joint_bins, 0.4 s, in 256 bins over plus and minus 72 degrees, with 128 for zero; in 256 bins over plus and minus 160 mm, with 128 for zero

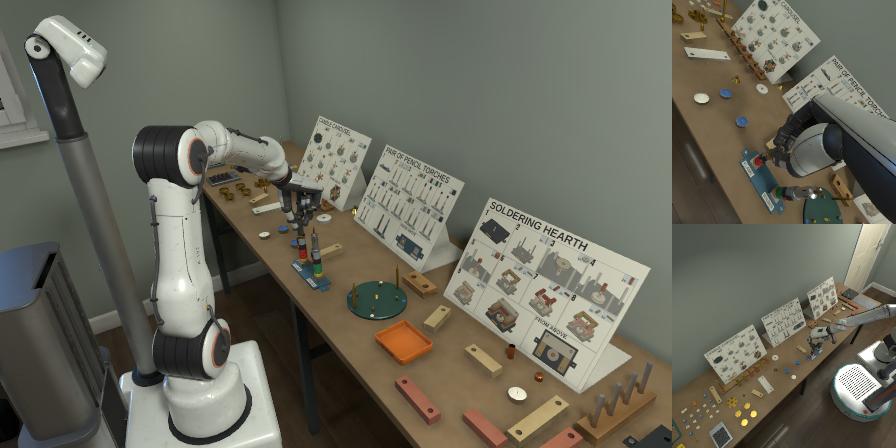R joints -59 6 110 -32 35 28, 385 504 168, -1 1 -100, 77 63 0, 10, tips 21 50 177, 34 81 178, 9 83 178, -14 61 80, -31 59 72. Torso joints 457. Base. Camera 153 -734 827, 24 85 -48, 95 -30 -7

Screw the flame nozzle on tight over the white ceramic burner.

116 137 117 90 168 185 0 128 128 128 128 128 128 128 128 128 128 128 128 128 128 128 128 128 128 128
